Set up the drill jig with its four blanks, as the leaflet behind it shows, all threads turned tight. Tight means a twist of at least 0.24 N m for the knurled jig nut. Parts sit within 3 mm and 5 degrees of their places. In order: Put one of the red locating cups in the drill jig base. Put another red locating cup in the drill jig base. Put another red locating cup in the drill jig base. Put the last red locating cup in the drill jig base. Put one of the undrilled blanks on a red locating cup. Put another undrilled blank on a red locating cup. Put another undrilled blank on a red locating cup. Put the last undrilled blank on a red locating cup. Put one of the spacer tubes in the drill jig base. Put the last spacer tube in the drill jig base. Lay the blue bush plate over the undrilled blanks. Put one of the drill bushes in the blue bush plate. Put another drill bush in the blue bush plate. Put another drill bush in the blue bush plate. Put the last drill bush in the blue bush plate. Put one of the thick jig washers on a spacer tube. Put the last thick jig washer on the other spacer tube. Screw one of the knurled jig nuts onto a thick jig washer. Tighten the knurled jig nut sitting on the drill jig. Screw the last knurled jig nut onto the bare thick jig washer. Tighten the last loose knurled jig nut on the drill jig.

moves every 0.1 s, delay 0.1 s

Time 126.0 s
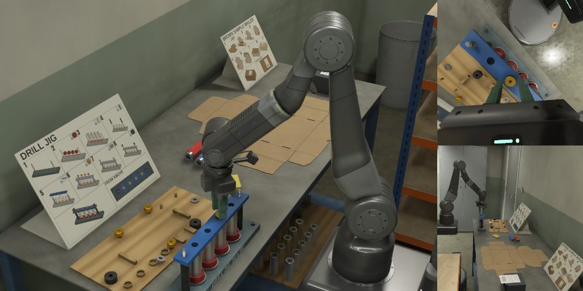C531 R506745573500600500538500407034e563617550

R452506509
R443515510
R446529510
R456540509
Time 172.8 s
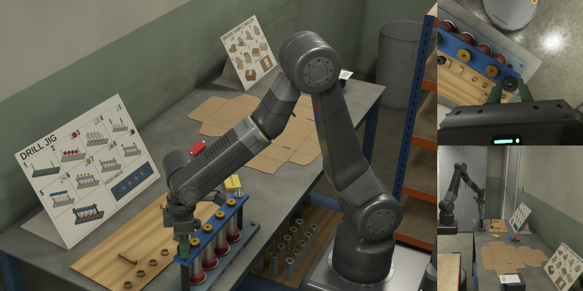C531 R486746536500600500502500400033e552622536

R501500500500560500500
R501500500500560500500
R501500500500560500500
R501500500500560500500
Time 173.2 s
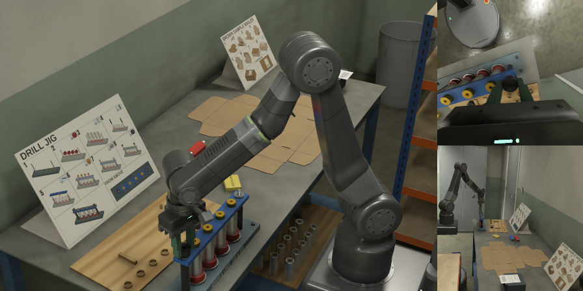C531 R486746536500600500424500435033e551622536

R501500500500561500500
R501500500500561500500
R501500500500560500500
R501500500500560500500
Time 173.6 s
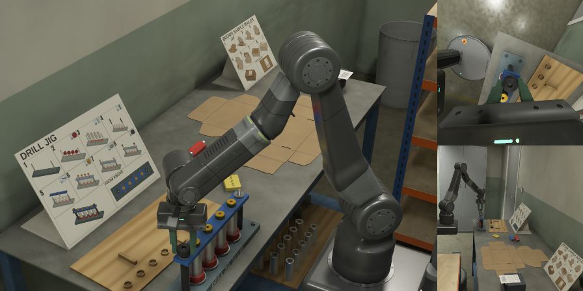C531 R486746536500600500402500518033e551622536

R501500500500560500500
R501500500500556500500
R501500500500536500500
R501500500500514500500
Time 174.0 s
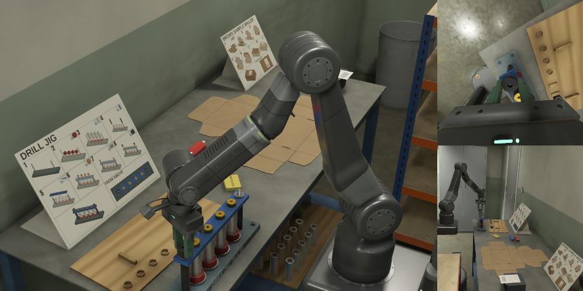C531 R485746536500600500446500584033e551622536

hold
hold
R501501500500500500510
R501501500500500500508
hold
